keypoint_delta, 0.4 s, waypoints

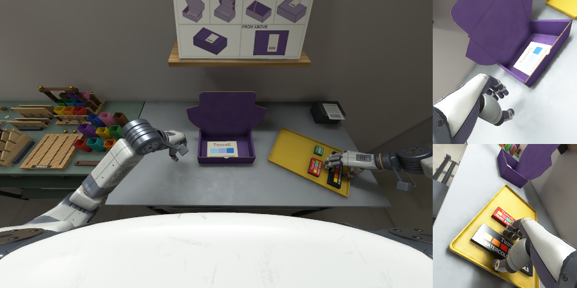R 536 607 246, -1 100 1, -87 -2 49, 62, tips 15 8 124, 21 86 125, 4 86 125, -13 86 122, -28 88 109. L -148 504 278, -5 99 -13, -34 -14 -93, 34, tips 15 -22 124, 21 -71 125, 4 -71 125, -13 -71 121, -28 -73 110. Base. Head 0 57. Camera 1426, 0 84 54, 100 0 0

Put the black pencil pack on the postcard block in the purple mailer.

R500500500496500502504500498t500500500i500500500m500500500r500500500l500500500 L500500500499499496502500504t500500500i500500500m500500500r500501500l500500500 B500500500
